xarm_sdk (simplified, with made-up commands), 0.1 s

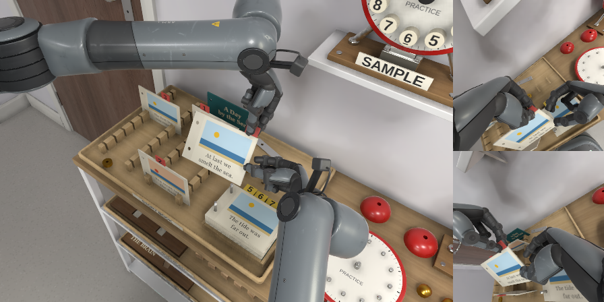R 615 -104 194, -17 96 -23, 87 4 -49, 18, tips 17 29 124, 25 64 124, 6 64 125, -13 40 66. L 649 -64 248, -49 -5 -87, -87 -10 49, 0, tips 17 -41 122, 24 -53 124, 6 -53 123, -14 -43 56. Base. Camera 252 -340 727, 50 43 -75, 67 -74 2
right.set_servo_cartesian([615.1, -104.3, 193.8, -114.7, -57.2, 31.1])
right.set_gripper_position(161)
right.move_thumb(16.8, 29.5, 123.7)
right.move_index(25.1, 64.1, 124.5)
right.move_middle(5.6, 64.2, 124.8)
right.move_ring(-13.1, 40.0, 66.5)
left.set_servo_cartesian([649.0, -63.6, 247.5, 150.8, 0.2, -83.5])
left.set_gripper_position(0)
left.move_thumb(16.6, -40.5, 122.2)
left.move_index(24.0, -53.2, 124.2)
left.move_middle(5.6, -53.5, 123.4)
left.move_ring(-13.6, -43.3, 55.9)
base.move(0.0, 0.0, 0.0)

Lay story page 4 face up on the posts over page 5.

right.set_servo_cartesian([613.6, -92.2, 193.8, -114.6, -57.3, 31.4])
right.set_gripper_position(80)
right.move_thumb(16.8, 34.7, 123.7)
right.move_index(25.1, 60.0, 124.5)
right.move_middle(5.6, 59.0, 124.8)
right.move_ring(-13.2, 40.0, 66.6)
left.set_servo_cartesian([649.1, -63.0, 247.6, 150.8, 0.2, -83.5])
left.move_thumb(21.5, -68.1, 107.8)
left.move_index(23.0, -37.1, 116.8)
left.move_middle(5.6, -40.0, 115.8)
left.move_ring(-13.4, -43.4, 55.9)
